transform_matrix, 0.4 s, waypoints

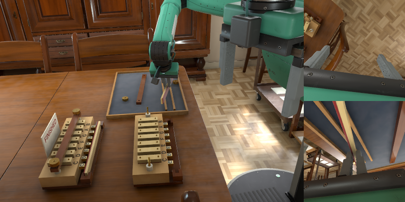R 474 -298 82, -19 -46 -87, 92 -39 0, 9. L 484 399 388, 0 0 -100, -33 94 0, 110. Base. Camera 685 733 576, -12 -87 -48, -98 17 -6
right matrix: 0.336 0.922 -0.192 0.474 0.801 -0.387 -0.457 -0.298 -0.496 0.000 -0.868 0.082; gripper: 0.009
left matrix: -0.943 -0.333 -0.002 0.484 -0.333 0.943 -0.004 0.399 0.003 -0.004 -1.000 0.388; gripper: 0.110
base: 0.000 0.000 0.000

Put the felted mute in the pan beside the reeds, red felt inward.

right matrix: 0.648 0.664 -0.373 0.478 0.578 -0.748 -0.326 -0.249 -0.495 -0.005 -0.869 0.087; gripper: 0.000
left matrix: -0.943 -0.333 -0.002 0.483 -0.333 0.943 -0.004 0.399 0.003 -0.004 -1.000 0.388
